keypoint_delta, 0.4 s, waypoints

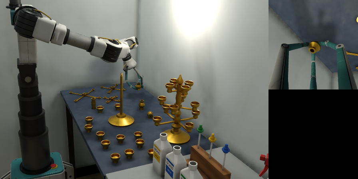R 48 656 1793, 40 91 8, -61 20 76, 34, tips 0 -23 198, 22 13 198, -18 11 198. Base. Camera 719, 1 35 94, 100 -2 0

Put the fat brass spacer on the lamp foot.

R500495501490504509508498487t500509498i488493496m513491496 B500501500
